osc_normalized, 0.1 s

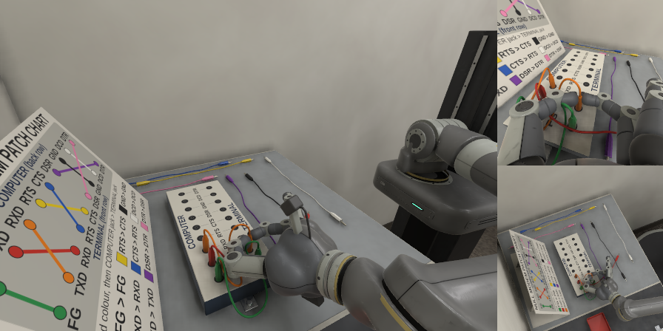R 664 148 885, 38 -86 -34, -91 -41 2, 3, tips 0 -15 157, 30 117 163, 0 12 158, -30 118 163. Base. Camera 766 480 1213, -26 -85 -46, -96 29 1

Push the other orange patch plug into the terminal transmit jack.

[0.002, 0.000, -0.014, 0.000, 0.000, 0.000, 1.00, 0.000, 0.000, 0.000, 0.000, -0.011, 0.009, 0.000, 0.000, 0.000, 0.000, -0.010, 0.009, 0.000, 0.000, 0.000]
